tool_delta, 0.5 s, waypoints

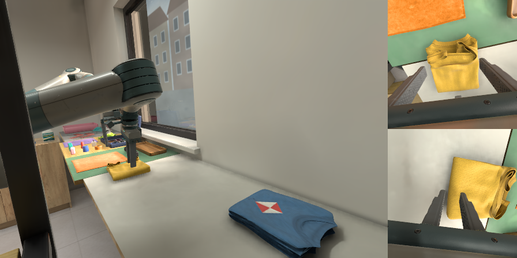R -296 279 858, -12 98 17, -54 -21 82, 33. L -396 220 1016, 9 98 -15, 84 0 54, 120. Base. Camera 353, -1 17 99, 100 6 0

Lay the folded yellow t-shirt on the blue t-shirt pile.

R500491553 L500500500 B500500500
